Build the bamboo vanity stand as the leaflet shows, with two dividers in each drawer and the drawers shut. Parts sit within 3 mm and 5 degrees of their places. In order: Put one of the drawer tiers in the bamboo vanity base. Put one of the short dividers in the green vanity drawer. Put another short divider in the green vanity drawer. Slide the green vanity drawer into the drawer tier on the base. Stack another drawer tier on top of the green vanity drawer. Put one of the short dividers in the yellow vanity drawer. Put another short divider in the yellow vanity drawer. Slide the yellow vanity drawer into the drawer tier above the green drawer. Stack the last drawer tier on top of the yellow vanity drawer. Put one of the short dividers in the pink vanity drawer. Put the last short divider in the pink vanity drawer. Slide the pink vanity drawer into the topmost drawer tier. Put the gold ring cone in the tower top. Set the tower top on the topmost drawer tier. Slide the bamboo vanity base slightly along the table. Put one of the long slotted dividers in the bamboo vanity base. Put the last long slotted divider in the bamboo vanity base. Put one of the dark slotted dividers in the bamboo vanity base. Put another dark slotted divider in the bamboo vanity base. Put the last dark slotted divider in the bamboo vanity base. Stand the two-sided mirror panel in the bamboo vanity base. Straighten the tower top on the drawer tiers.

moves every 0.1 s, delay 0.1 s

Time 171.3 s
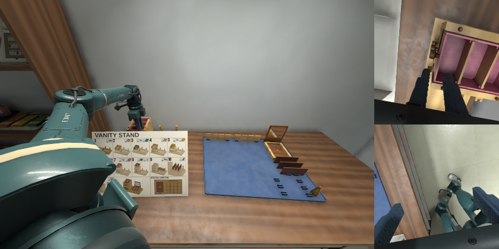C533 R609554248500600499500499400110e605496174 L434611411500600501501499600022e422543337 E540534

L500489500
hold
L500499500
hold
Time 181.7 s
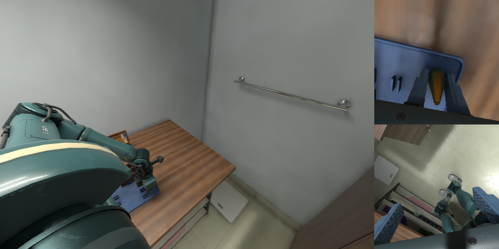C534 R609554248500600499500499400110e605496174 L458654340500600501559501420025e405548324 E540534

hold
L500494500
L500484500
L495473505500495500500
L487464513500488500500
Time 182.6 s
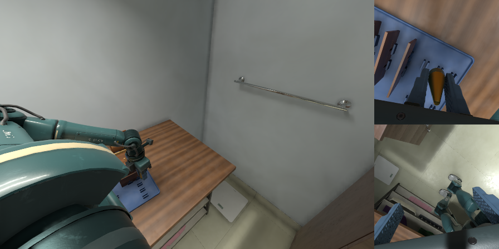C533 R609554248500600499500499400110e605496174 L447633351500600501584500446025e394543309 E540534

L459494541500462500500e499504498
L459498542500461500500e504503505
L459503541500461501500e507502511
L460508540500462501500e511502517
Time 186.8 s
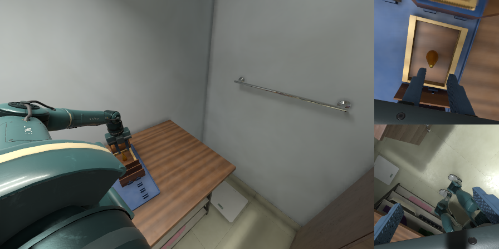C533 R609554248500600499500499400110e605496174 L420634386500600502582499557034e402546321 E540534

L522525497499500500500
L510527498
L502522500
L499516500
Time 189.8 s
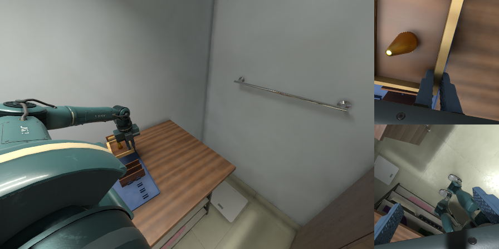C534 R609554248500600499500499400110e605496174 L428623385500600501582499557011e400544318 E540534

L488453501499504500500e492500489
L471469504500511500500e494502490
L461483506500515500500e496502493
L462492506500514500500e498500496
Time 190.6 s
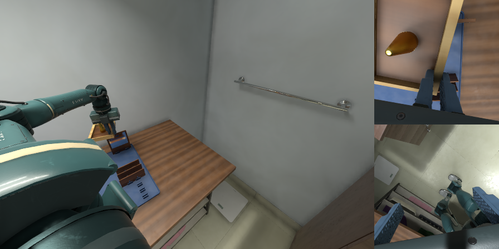C534 R609554248500600499500499400110e605496174 L407607388501600500594499533011e396545313 E540534

L499500500
hold
hold
B497501501
B488502505
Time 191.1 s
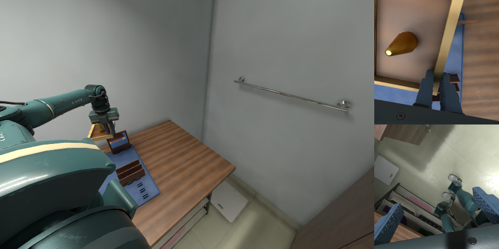C534 R609554248500600499500499400110e605496173 L406607388500600500594500533011e396545313 E540534

B476504510
B464506514
B454508518
B446509521
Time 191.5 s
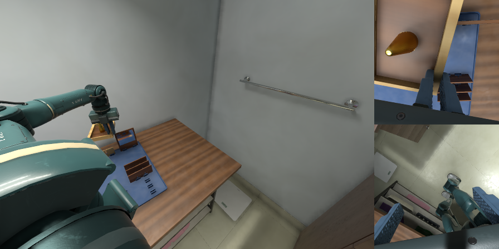C534 R609554248499600499500499400110e603496173 L406607388500600500594500533011e393545311 E540534

B441510523
B439510524
B438509525
B441509524
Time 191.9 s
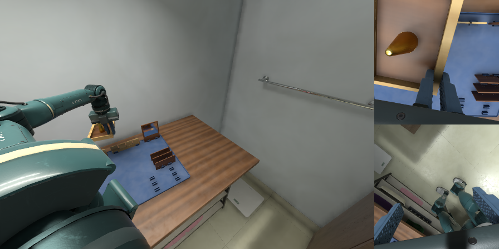C534 R609554248500600499500499400110e603496172 L406607388500600500594500533011e393545310 E540534

B448509521
B456507518
B465505514
B477504509
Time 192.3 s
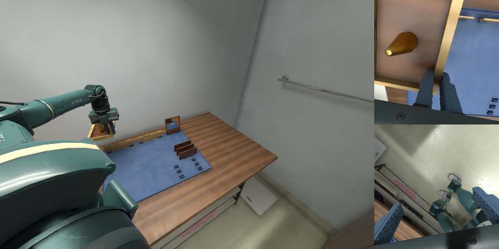C533 R609554248500600499500499400110e604496173 L407607388501600500594499533011e395545312 E540534

B489502504
B494503503
B489507506
B477513510
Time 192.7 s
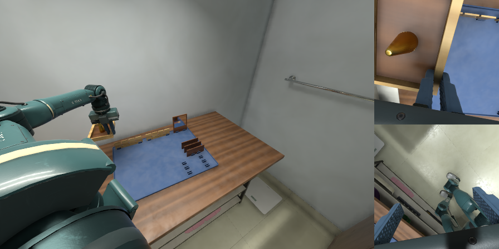C534 R609554248499600499500499400110e603496173 L406607388500600500594500533011e394545312 E540534

B465519515
B456523519
B450526522
B446528524
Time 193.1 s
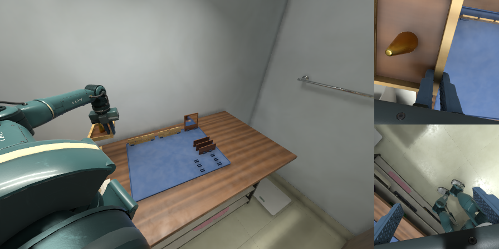C534 R609554248500600499500499400110e602496173 L406607388500600500594500533011e393545311 E540534

B445530525
B446529524
B450527522
B455524520
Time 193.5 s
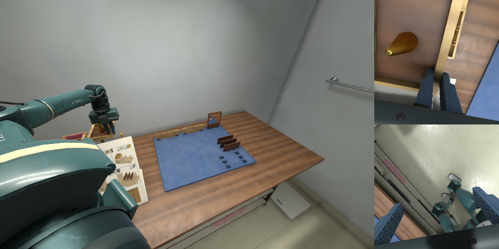C534 R609554248500600499500499400110e603496173 L407607388501600500594499533011e393545311 E540534

B463519516
B473514512
B484509508
hold
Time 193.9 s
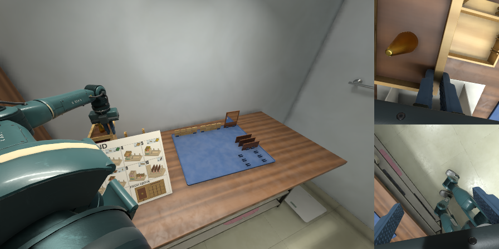C533 R609554248500600499500499400110e605496174 L407607388501600500594499533011e396545313 E540534

hold
hold
hold
hold
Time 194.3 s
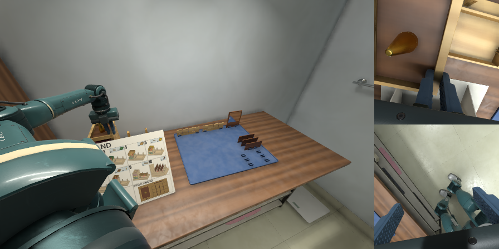C534 R609554248500600499500499400110e605496174 L406607388500600500594500533011e396545313 E540534

hold
hold
hold
hold
L494497507
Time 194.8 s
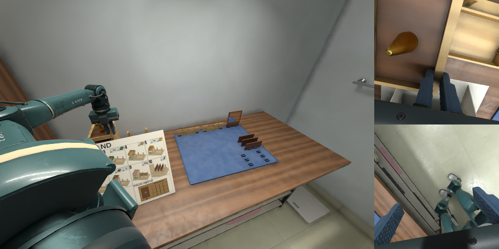C534 R609554248500600499500499400110e605496174 L406607388500600500594500533011e396545313 E540534

L489495514
L489500516
L490507514
L493510509501501501500
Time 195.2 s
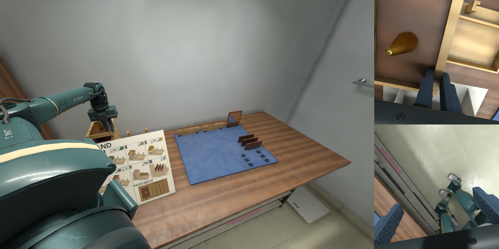C534 R609554248500600499500499400110e605496174 L402607393501600500594499533011e401544319 E540534

L498510503
L500506500
hold
hold
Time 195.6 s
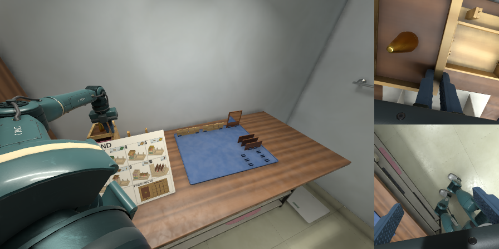C534 R609554248500600499500499400110e605496174 L401610395500600501595500532011e401545320 E540534

hold
L500501500
L501502500501499501500
L501503500502499502500
L500503499502500502500
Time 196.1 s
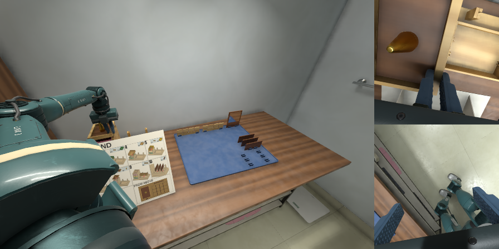C534 R609554248500600499500499400110e605496174 L402611395499600502594500533011e401545319 E540534

L500504500
L500505500
L500505500
L500504500
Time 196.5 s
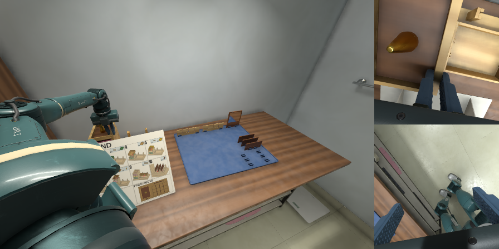C534 R609554248500600499500499400110e605496174 L402613395498600503594501533011e401545319 E540534

L500504500
L500505500
hold
hold
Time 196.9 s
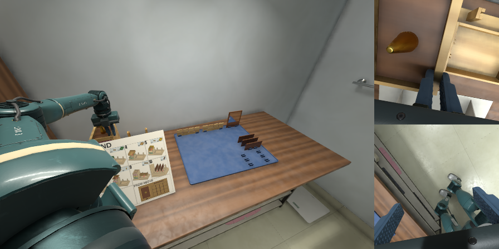C533 R609554248500600499500499400110e605496174 L401614395498600504594501533011e401545319 E540534

L500502499500500500500
hold
hold
L500500500
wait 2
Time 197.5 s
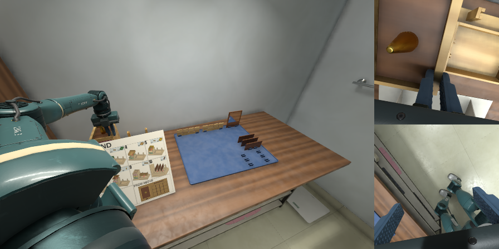C534 R609554248500600499500499400110e605496174 L402614395498600504594501533011e401545319 E540534

hold
L500500500500500500511
hold
hold
hold
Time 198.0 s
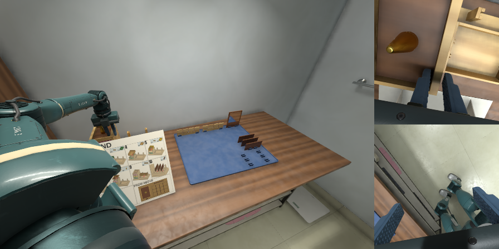C534 R609554248500600499500499400110e605496174 L402614395498600504594501533022e401545319 E540534

hold
L500492500
L501482500500499500500
L508476500500490500500
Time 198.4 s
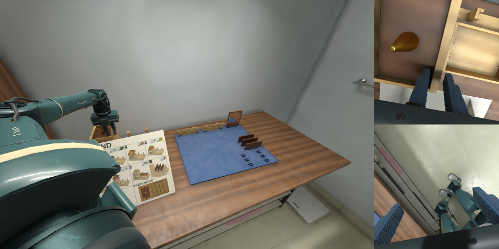C534 R609554248500600499500499400110e605496174 L402611395498600504594501534022e400544318 E540534

L517475501499478500500
L526484503499467499500
L531497504499460499500
L533514503499457499500
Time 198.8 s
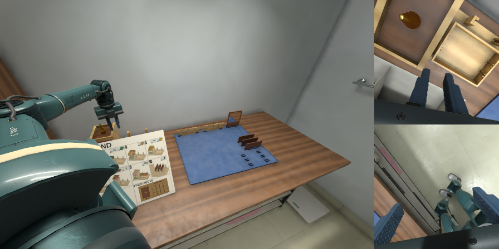C534 R609554248500600499500499400110e605496174 L414605396498600501563500578022e402544321 E540534

L535528503500456499500
L535536503500456499500
L534539503500456499500
L532538503500458499500
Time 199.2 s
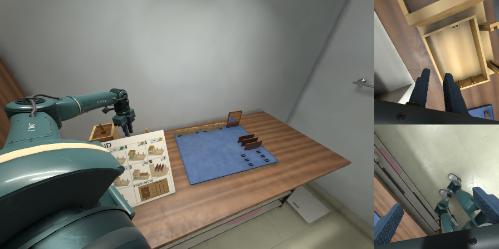C534 R609554248500600499500499400110e605496174 L428619397499600500510500600022e408546327 E540534

L528536502501462499500
L520532501501473499500
L510528501500486499500e512504509
L504521501500494500500
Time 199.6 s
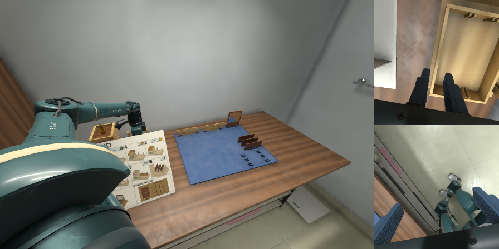C534 R609554248500600499500499400110e605496174 L437633398500600500469500595022e415549332 E540534

L501513501
L500507500
hold
hold
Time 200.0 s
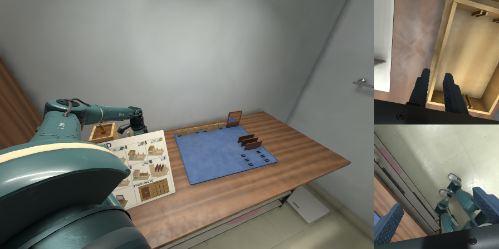C534 R609554248500600499500499400110e605496174 L437637398500600500467500594022e416550333 E540534

L499508499
L499517499500501499500
L499519500
L500516500
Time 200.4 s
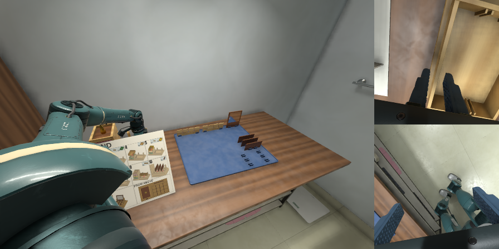C534 R609554248500600499500499400110e605496174 L437643398501600500468500595022e418552334 E540534

L500509500
hold
hold
L500500500500500500478
L500500500
